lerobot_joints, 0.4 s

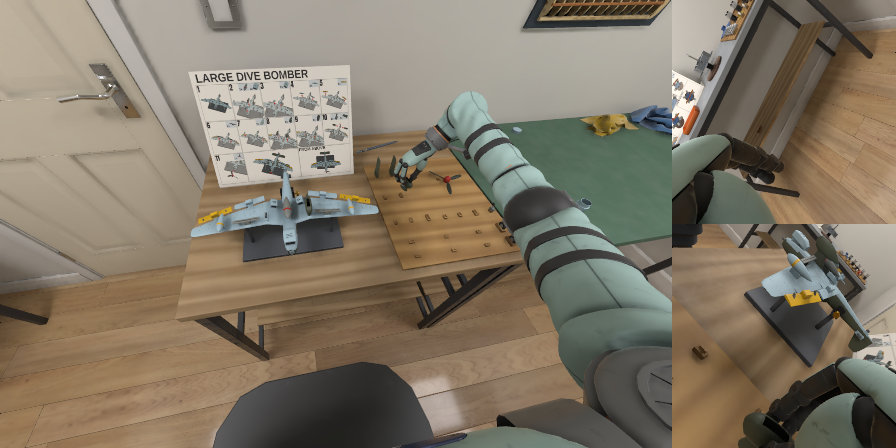R joints 64 45 -25 46 130 -118 -46, 591 -309 893, -1 0 -100, -3 100 0, 8, tips 12 28 105, 21 48 106, 5 50 105. L joints -67 67 50 138 80 -109 129, 147 555 903, -21 -1 -98, -15 -99 5, 81, tips 13 10 103, 18 -89 104, 3 -90 105. Torso joints 224. Base. Camera 148 -14 1339, 59 -13 -80, -18 -98 3
{"right_j1.pos": 64.1, "right_j2.pos": 44.7, "right_j3.pos": -24.6, "right_j4.pos": 45.8, "right_j5.pos": 129.7, "right_j6.pos": -118.1, "right_j7.pos": -46.3, "right_grip.pos": 10, "right_thumb_x.pos": 11.7, "right_thumb_y.pos": 28.3, "right_thumb_z.pos": 105.1, "right_index_x.pos": 21.1, "right_index_y.pos": 48.3, "right_index_z.pos": 106.2, "right_middle_x.pos": 5.1, "right_middle_y.pos": 50.0, "right_middle_z.pos": 105.2, "left_j1.pos": -66.7, "left_j2.pos": 66.9, "left_j3.pos": 50.1, "left_j4.pos": 138.1, "left_j5.pos": 80.3, "left_j6.pos": -108.8, "left_j7.pos": 129.5, "left_grip.pos": 100, "left_thumb_x.pos": 12.7, "left_thumb_y.pos": 10.3, "left_thumb_z.pos": 103.3, "left_index_x.pos": 17.8, "left_index_y.pos": -89.1, "left_index_z.pos": 104.3, "left_middle_x.pos": 3.4, "left_middle_y.pos": -89.5, "left_middle_z.pos": 105.2, "t1.pos": 224.0, "forward.pos": 0.0, "left.pos": 0.0, "turn_left.pos": 0.0}

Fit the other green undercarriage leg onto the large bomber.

{"right_j1.pos": 63.7, "right_j2.pos": 46.6, "right_j3.pos": -25.3, "right_j4.pos": 55.0, "right_j5.pos": 132.2, "right_j6.pos": -118.0, "right_j7.pos": -37.9, "right_grip.pos": 0, "right_thumb_x.pos": 13.7, "right_thumb_y.pos": 43.1, "right_thumb_z.pos": 100.0, "right_index_x.pos": 18.7, "right_index_y.pos": 39.2, "right_index_z.pos": 102.8, "right_middle_x.pos": 4.6, "right_middle_y.pos": 44.2, "right_middle_z.pos": 103.1, "left_j1.pos": -66.7, "left_j2.pos": 66.9, "left_j3.pos": 50.1, "left_j4.pos": 138.1, "left_j5.pos": 80.3, "left_j6.pos": -108.7, "left_j7.pos": 129.4, "left_grip.pos": 100, "left_thumb_x.pos": 12.7, "left_thumb_y.pos": 10.3, "left_thumb_z.pos": 103.3, "left_index_x.pos": 17.8, "left_index_y.pos": -89.1, "left_index_z.pos": 104.3, "left_middle_x.pos": 3.4, "left_middle_y.pos": -89.5, "left_middle_z.pos": 105.2, "t1.pos": 224.0, "forward.pos": 0.0, "left.pos": 0.0, "turn_left.pos": 0.0}
